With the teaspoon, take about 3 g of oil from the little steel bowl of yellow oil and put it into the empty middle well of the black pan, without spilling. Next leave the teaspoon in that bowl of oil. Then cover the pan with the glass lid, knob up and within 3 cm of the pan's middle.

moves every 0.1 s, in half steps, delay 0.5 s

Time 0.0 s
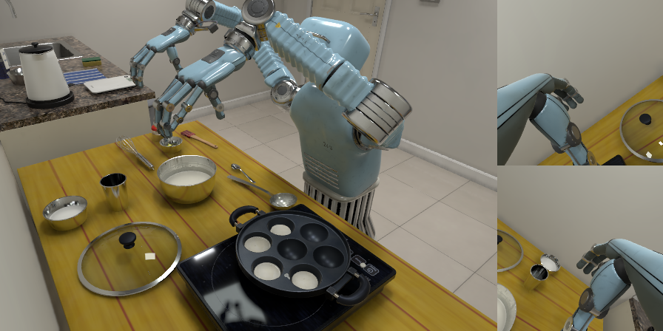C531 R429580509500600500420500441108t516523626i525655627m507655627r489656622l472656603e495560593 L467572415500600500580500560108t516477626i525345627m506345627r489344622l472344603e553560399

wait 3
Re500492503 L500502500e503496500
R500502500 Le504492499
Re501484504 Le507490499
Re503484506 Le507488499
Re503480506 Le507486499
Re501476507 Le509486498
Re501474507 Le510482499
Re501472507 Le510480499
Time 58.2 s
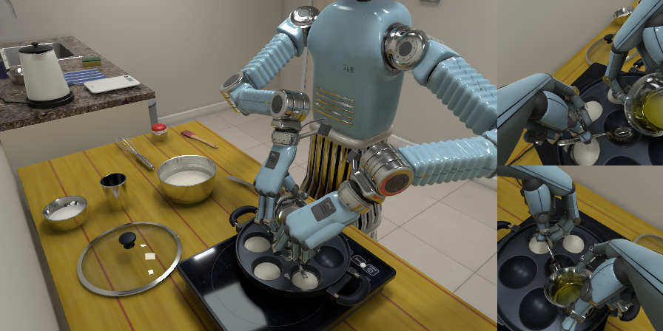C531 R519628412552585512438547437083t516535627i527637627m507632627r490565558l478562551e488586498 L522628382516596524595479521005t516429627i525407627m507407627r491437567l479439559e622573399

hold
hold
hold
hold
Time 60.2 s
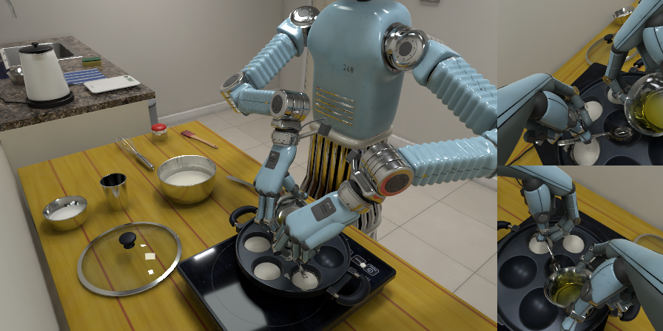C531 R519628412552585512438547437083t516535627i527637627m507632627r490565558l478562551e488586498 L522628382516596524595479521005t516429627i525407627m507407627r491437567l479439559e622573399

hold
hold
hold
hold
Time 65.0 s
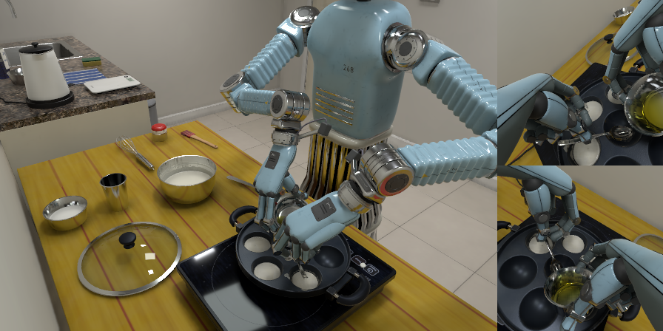C531 R519628412552585512438547437083t516535627i527637627m507632627r490565558l478562551e488586498 L522628382516596524595479521005t516429627i525407627m507407627r491437567l479439559e622573399

hold
hold
hold
hold
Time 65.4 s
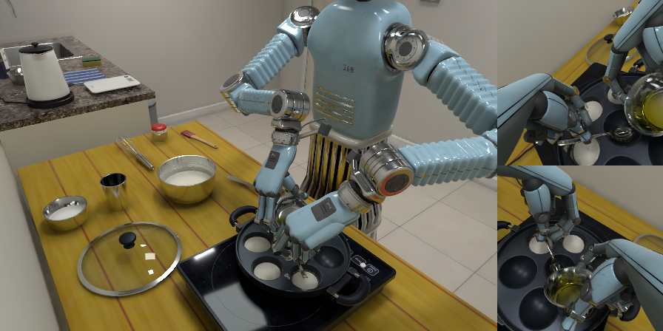C531 R519628412552585512438547437083t516535627i527637627m507632627r490565558l478562551e488586498 L522628382516596524595479521005t516429627i525407627m507407627r491437567l479439559e622573399

hold
hold
hold
hold
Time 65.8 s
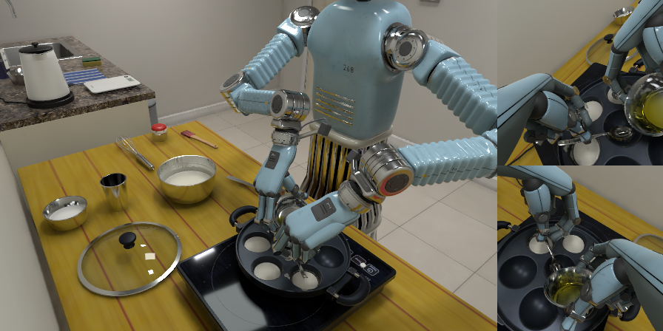C531 R519628412552585512438547437083t516535627i527637627m507632627r490565558l478562551e488586498 L522628382516596524595479521005t516429627i525407627m507407627r491437567l479439559e622573399

hold
hold
hold
hold
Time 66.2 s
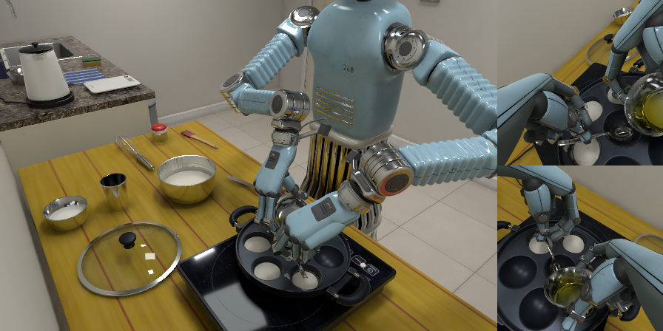C531 R519628412552585512438547437083t516535627i527637627m507632627r490565558l478562551e488586498 L522628382516596524595479521005t516429627i525407627m507407627r491437567l479439559e622573399

hold
hold
hold
hold
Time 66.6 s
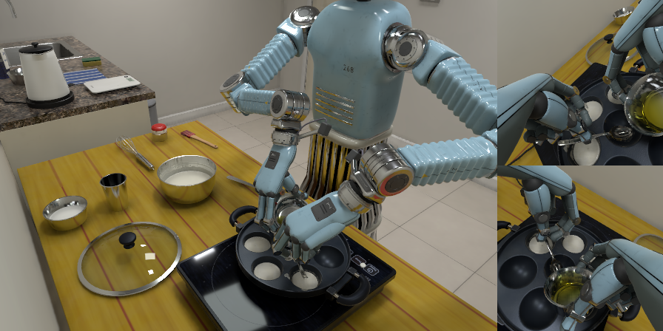C531 R519628412552585512438547437083t516535627i527637627m507632627r490565558l478562551e488586498 L522628382516596524595479521005t516429627i525407627m507407627r491437567l479439559e622573399

hold
hold
hold
hold
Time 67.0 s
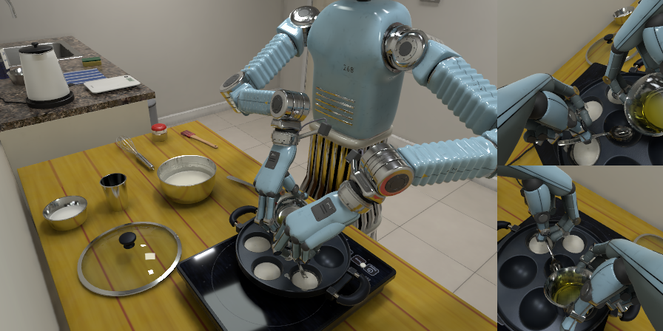C531 R519628412552585512438547437083t516535627i527637627m507632627r490565558l478562551e488586498 L522628382516596524595479521005t516429627i525407627m507407627r491437567l479439559e622573399

hold
hold
hold
hold
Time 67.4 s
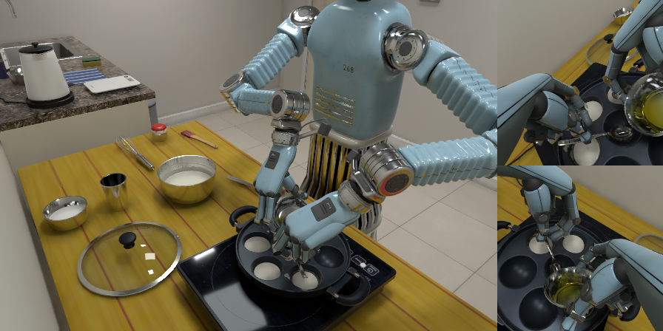C531 R519628412552585512438547437083t516535627i527637627m507632627r490565558l478562551e488586498 L522628382516596524595479521005t516429627i525407627m507407627r491437567l479439559e622573399

hold
hold
hold
hold
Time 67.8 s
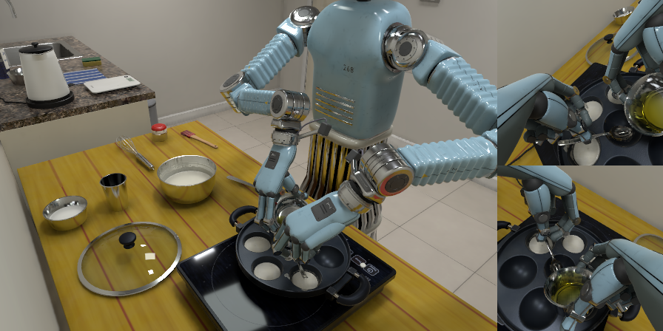C531 R519628412552585512438547437083t516535627i527637627m507632627r490565558l478562551e488586498 L522628382516596524595479521005t516429627i525407627m507407627r491437567l479439559e622573399

hold
hold
hold
hold
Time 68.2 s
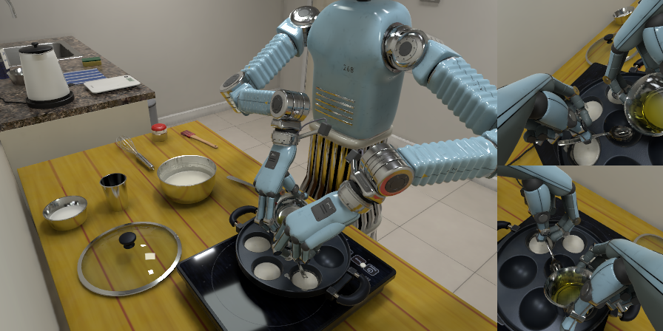C531 R519628412552585512438547437083t516535627i527637627m507632627r490565558l478562551e488586498 L522628382516596524595479521005t516429627i525407627m507407627r491437567l479439559e622573399

hold
hold
hold
hold
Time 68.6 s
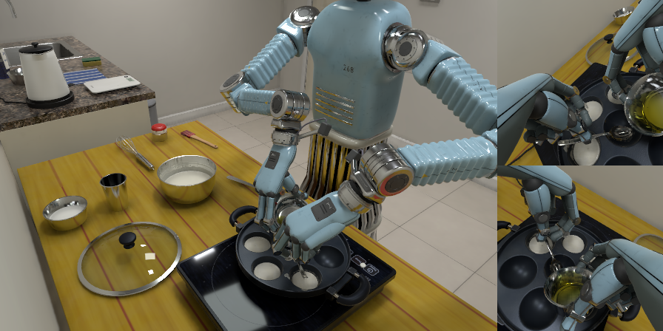C531 R519628412552585512438547437083t516535627i527637627m507632627r490565558l478562551e488586498 L522628382516596524595479521005t516429627i525407627m507407627r491437567l479439559e622573399

hold
hold
hold
R500498506497500500500 L501500501497502503500i500499500m500499501
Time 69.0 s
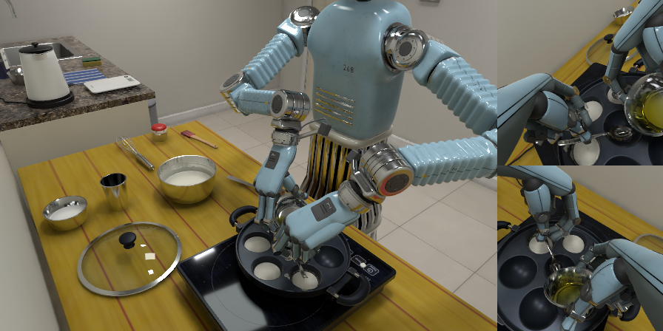C531 R519628412552585512438547437083t516535627i527637627m507632627r490565558l478562551e488586498 L522628382516596524595479521005t516429627i525407627m507407627r491437567l479439559e622573399

R501498510493500501500 L503502503491504505500t500500501i501495500m500495501r500499502l501500501
R501500516490500501500 L504504504484506509500t500501500i501490500m500489500r500500503l501500502
R499498520487500501500 L503504506480508513500t500499499i500489500m500488500l501500503
R501498521486500499500 L505508506475510517500t500500499r500500503
